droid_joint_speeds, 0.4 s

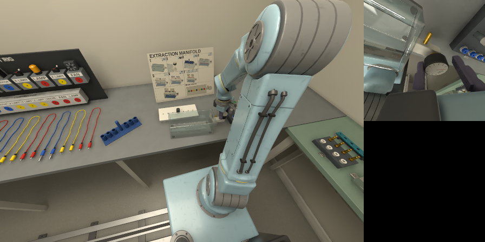R joints 21 12 1 129 -25 52 -59, 367 -142 108, -14 -10 -99, 55 -84 0, 51. Torso joints 488. Base. Head -15 52. Camera 12 165 608, 60 -16 -79, -26 -97 0

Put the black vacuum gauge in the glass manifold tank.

[0.03, -0.03, 0.02, 0.04, 0.02, -0.05, -0.11, 0.28, 0.000, 0.000, 0.000, 0.000, 0.00, 0.00]
